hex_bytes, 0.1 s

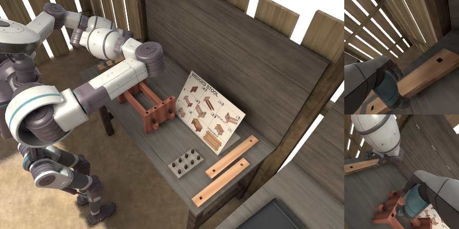R -369 1023 1170, 18 97 -14, 63 0 78, 16, tips 21 32 153, 23 84 155, 8 54 93. L -376 1274 1533, -11 99 -8, 58 0 -81, 68, tips 21 -13 153, 30 -102 155, 6 -102 154. Base. Camera 1323, 0 79 61, 100 0 0

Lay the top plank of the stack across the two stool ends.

800800800800800800DCC8008008008008008008008008008008018178008008006E5800800800800800800800800800800800800
